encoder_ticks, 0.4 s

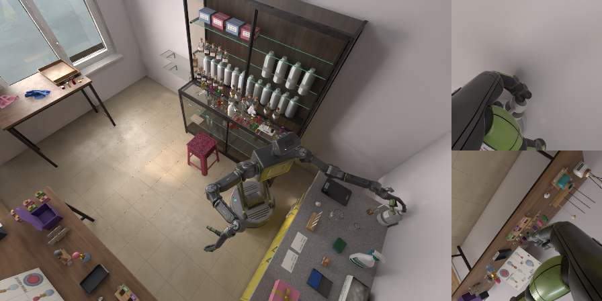R joints 120 77 -102 92 41 -111 -23, 362 -646 367, -56 -75 -33, 77 -33 -55, 96, tips 15 -12 123, 21 106 124, 4 106 125, -13 107 122, -28 104 102. L joints 57 43 0 52 20 -42 78, 684 643 313, 91 -14 -39, -16 -99 -2, 63, tips 15 -8 124, 24 -85 125, 10 -87 125, -10 -40 66, -21 -39 59. Torso joints 437. Base. Camera 617 -698 1688, -50 25 -83, 38 92 4
3413,2924,883,3092,2510,783,1792,96,15,-12,123,21,106,124,4,106,125,-13,107,122,-28,104,102,2702,2540,2044,2635,2281,1567,2941,63,15,-8,124,24,-85,125,10,-87,125,-10,-40,66,-21,-39,59,437,0,0,2048

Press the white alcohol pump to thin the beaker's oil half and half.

3413,2920,884,3092,2510,780,1793,96,15,-12,123,21,106,124,4,106,125,-13,107,122,-28,104,102,2702,2534,2042,2609,2284,1571,2938,61,15,-9,125,24,-85,125,4,-84,126,-10,-40,65,-21,-39,59,436,0,0,2048
